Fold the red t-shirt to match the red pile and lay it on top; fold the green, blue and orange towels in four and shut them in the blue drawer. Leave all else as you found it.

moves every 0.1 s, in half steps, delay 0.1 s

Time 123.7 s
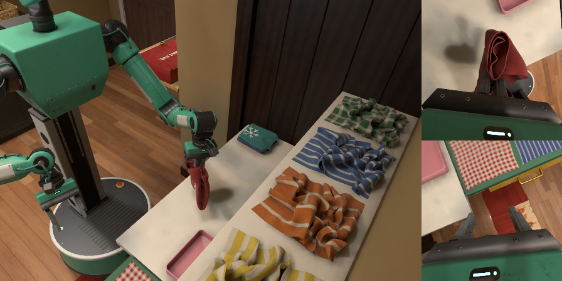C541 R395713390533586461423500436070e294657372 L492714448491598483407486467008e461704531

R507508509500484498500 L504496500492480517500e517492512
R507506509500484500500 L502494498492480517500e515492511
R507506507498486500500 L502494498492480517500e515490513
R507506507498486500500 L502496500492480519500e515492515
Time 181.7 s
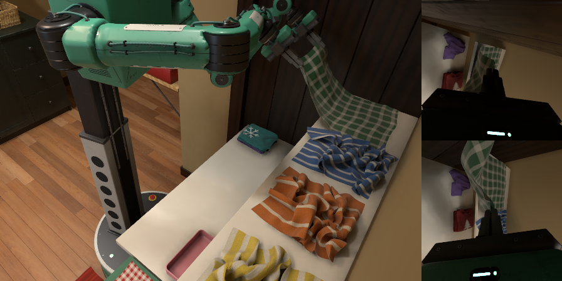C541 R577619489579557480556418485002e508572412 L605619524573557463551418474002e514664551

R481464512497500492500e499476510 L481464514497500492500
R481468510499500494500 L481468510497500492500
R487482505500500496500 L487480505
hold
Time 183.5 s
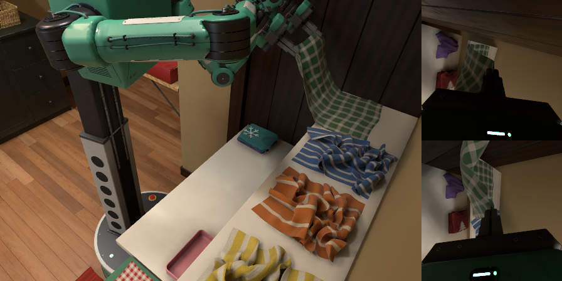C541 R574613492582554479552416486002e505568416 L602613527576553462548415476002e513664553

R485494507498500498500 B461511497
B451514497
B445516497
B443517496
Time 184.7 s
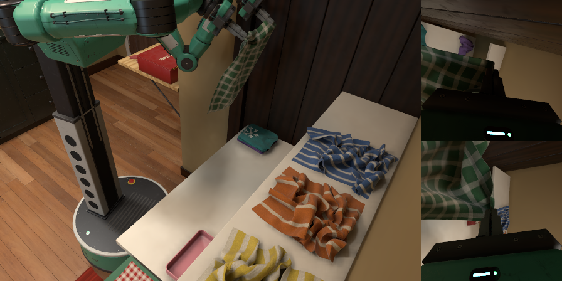C541 R534613519582553476551415485002e465568444 L563613554575553460546415475002e478664581

B502527451
B502532443
B501532443
B501529447
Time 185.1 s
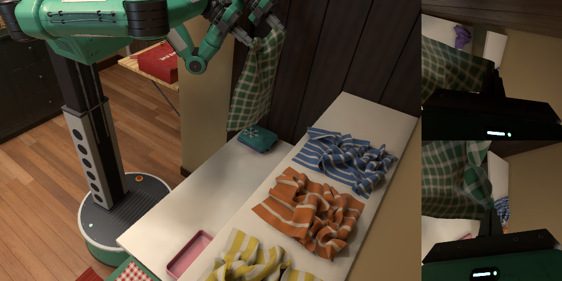C541 R537613506577553464548415478002e456568443 L571613536568553449542415468002e492664576

B501521461
R495498489 B501512478
hold
hold
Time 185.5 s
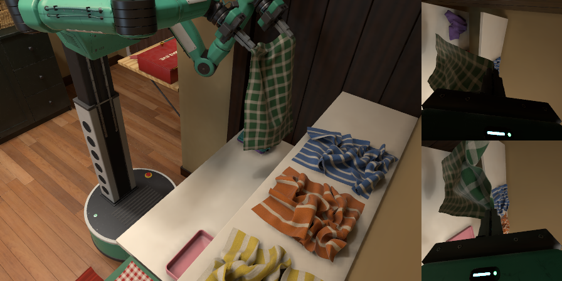C541 R538613498573553457546415473002e452567442 L575613524562553442539415464002e497664572

hold
hold
hold
hold
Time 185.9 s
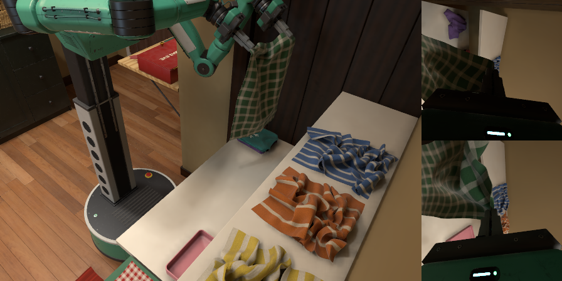C541 R537613498573553457546415473002e452567442 L574613524562553442539415464002e497664572

hold
hold
hold
hold
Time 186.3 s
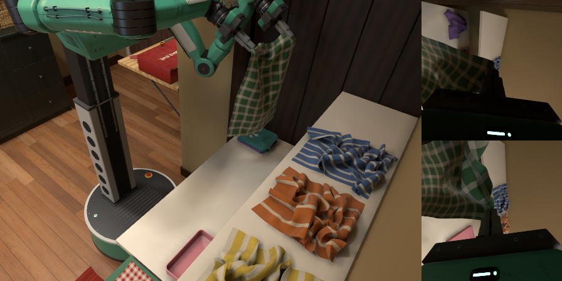C541 R537613498573553457546415473002e452568442 L574613524562553442539415464002e497664572

hold
hold
hold
hold
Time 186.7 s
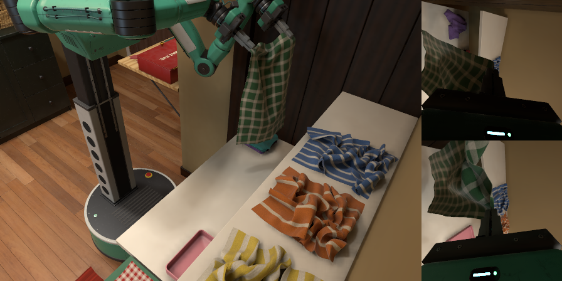C541 R537613498573553457546415473002e452568442 L575613524562553442539415464002e497664572

hold
hold
R496498500
hold
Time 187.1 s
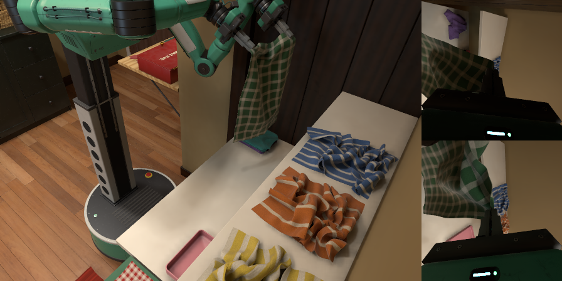C541 R537613498573553457546415473002e452568442 L574613524562553442539415464002e497664572

hold
hold
hold
hold
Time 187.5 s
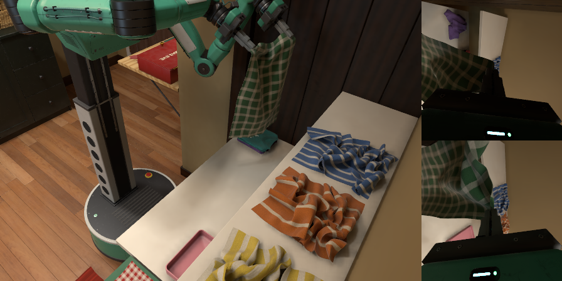C541 R537613498573553457546415473002e452568442 L574613524562553442539415464002e497664572

hold
hold
hold
hold
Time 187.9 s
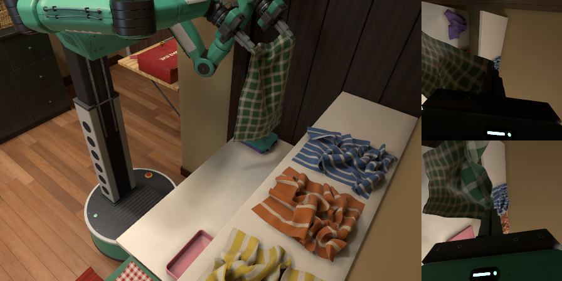C541 R537613498573553457546415473002e452568442 L574613524562553442539415464002e497664572

hold
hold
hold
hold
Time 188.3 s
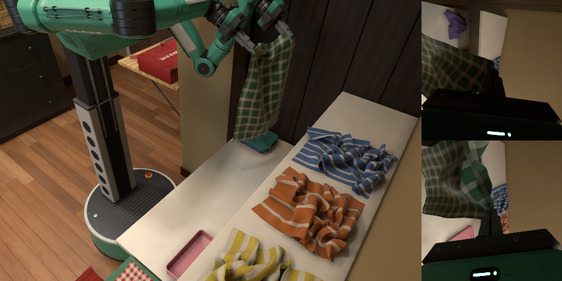C541 R537613498573553457546415473002e452568442 L574613524562553442539415464002e497664572

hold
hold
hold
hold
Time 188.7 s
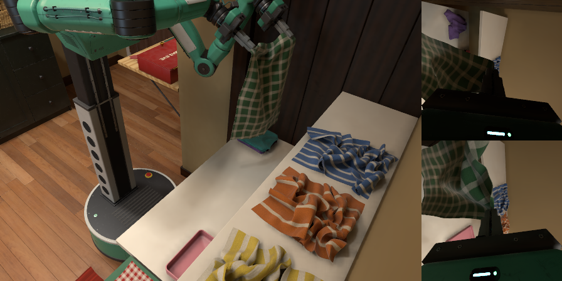C541 R537613498573553457546415473002e452568442 L574613524562553442539415464002e497664572

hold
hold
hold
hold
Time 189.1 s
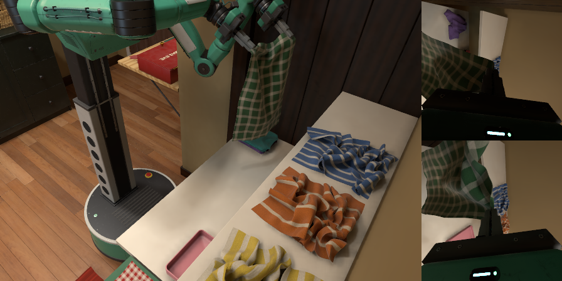C541 R537613498573553457546415473002e452568442 L574613524562553442539415464002e497664572

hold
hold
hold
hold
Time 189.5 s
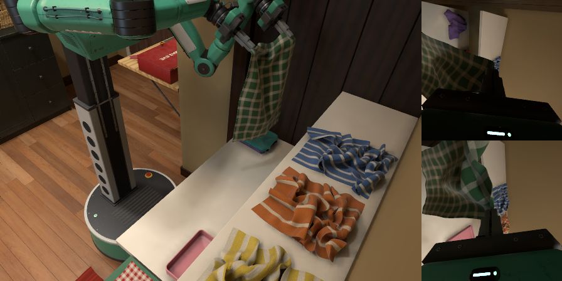C541 R537613498573553457546415473002e452568442 L574613524562553442539415464002e497664572

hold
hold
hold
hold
R473512483502498502500 L474512494502498502500
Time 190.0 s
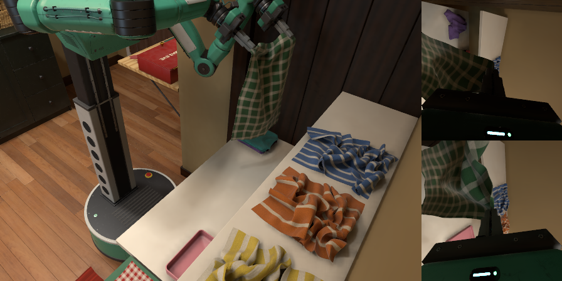C541 R537613498573553457546415473002e452568442 L574613524562553442539415464002e497664572

R451524467503496506500 L453524488506496505500
R442528456505498509500 L443528483507494507500
R442528458505498509500 L443528485507494507500
R445530463503496508500e467510449 L447530487505496507500
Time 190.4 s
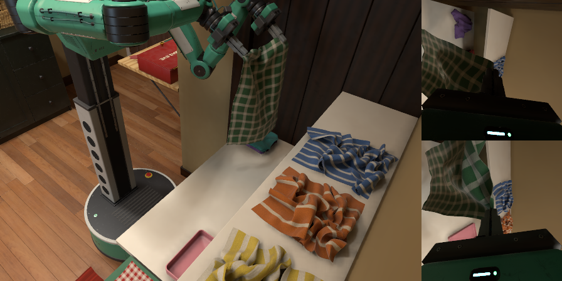C541 R528619491571558460550418472002e446570431 L565618521562557447544418463002e490668571

R449530465503496508500e466508453 L449530489505496509500
R447530465505498509500e462512450 L449530489507494509500
R445530463505498507500e460512452 L447530487507494507500
R443530461503496506500e456514450 L445530485505494507500
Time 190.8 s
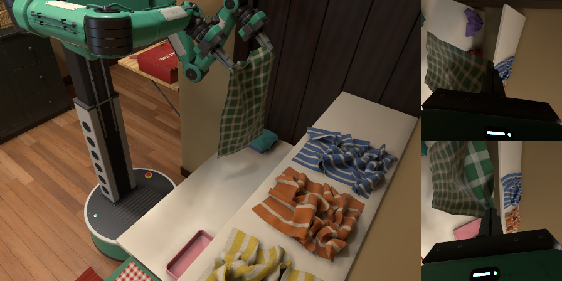C541 R516626483569563464556423471002e437572420 L554626519561563452550422461002e483672571

R445528463503496508500e456514452 L445528485505496507500
R445532467505498509500e458514458 L445532489505498507500
R446536473503498508500 L447536491505500507500
R448536477503498508500 L449538491505500507500
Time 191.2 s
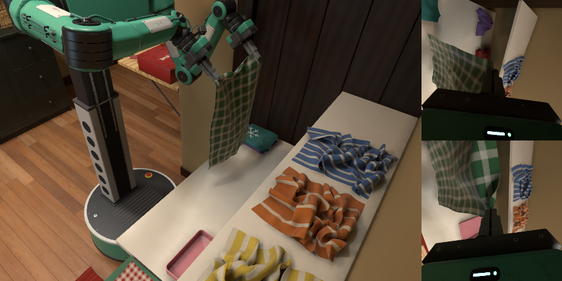C541 R504633475566568468561427470002e428576411 L543633516559568456554426459002e474676571

R448536477503498508500 L449536491505500507500
R446538475503500508500 L446536493505500509500
R446536475503500506500 L447536491505500509500
R446536475503498508500 L447538491505500507500
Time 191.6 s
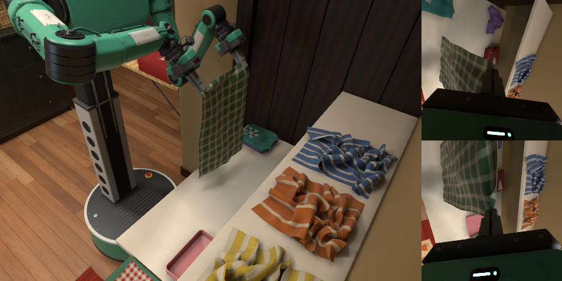C541 R493641470562573470565431469002e420580404 L532641514555573459558431457002e463679573

R446538477503498508500 L448536493505500507500e458506518
R448538477503498508500 L448536493505500507500e460506516
R452534477503500508500 L452534494505500507500e461506512
R467520485 L472520497
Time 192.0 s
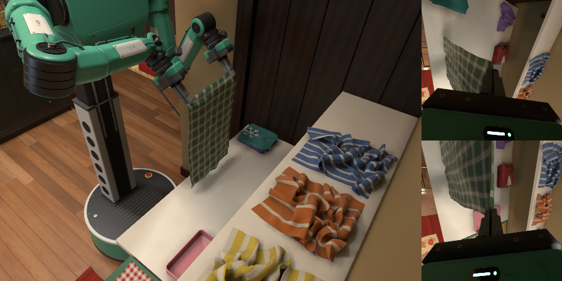C541 R482650465558577474570436468002e410584398 L520650512552577462561436454002e453681576

R487506493 L492506503
hold
hold
hold
